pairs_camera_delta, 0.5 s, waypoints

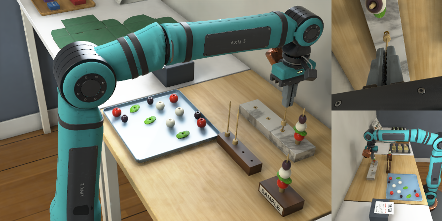R 336 -24 1277, 0 82 57, -90 25 -37, 3. Camera 834, 0 -82 -57

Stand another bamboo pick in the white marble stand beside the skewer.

position x=+0 y=+18 z=+13 grip=-3
